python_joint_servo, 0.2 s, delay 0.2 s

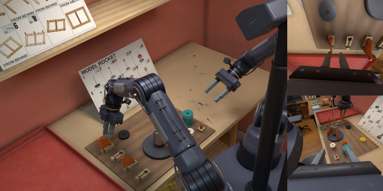R joints 67 20 33 116 32 59 50, 375 -257 199, 26 80 -53, 95 -31 0, 66. L joints -23 63 -21 62 -24 67 109, 611 168 114, 1 37 -93, -100 6 1, 25. Torso joints 539. Base. Camera -367 759 1167, 61 -51 -61, -69 -72 -8
right.servo_j([1.166, 0.353, 0.569, 2.021, 0.566, 1.035, 0.866])
right.gripper.move(0.066)
left.servo_j([-0.396, 1.101, -0.373, 1.077, -0.421, 1.169, 1.907])
left.gripper.move(0.025)
torso.move(0.539)
base.move(0.000, 0.000, 0.000)

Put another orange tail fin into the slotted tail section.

right.servo_j([1.167, 0.353, 0.569, 2.021, 0.566, 1.037, 0.865])
left.servo_j([-0.375, 1.179, -0.376, 0.932, -0.394, 1.246, 1.935])
